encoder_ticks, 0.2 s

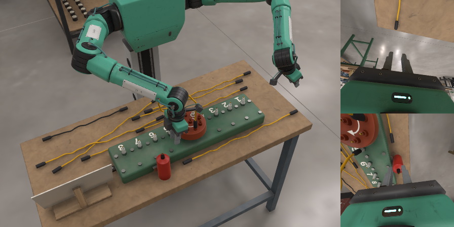R joints 106 25 -118 75 106 -77 -47, 711 -188 217, 1 -9 -100, 100 2 1, 25. L joints 105 44 -119 83 80 -92 -52, 671 440 210, -2 49 -87, -100 -2 1, 25. Torso joints 724. Base. Camera 1542 -560 1320, -63 27 -72, 44 90 -5
3256,2334,711,2899,3250,1166,1514,25,3248,2552,693,2988,2956,1005,1455,25,724,0,0,2048

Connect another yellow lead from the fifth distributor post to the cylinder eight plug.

3212,2254,714,2809,3250,1177,1508,25,3214,2527,686,2948,2944,1032,1452,25,724,0,0,2048
